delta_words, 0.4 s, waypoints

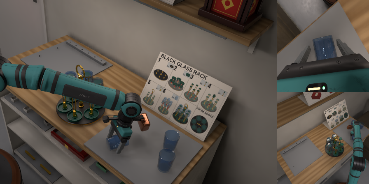R 2 1024 874, -26 96 -13, -46 0 89, 88. Base. Camera 1064, 7 63 77, 99 -11 0

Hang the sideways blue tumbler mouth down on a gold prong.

R left 3 near 1 tipaway 13 tipright 26 B500500500
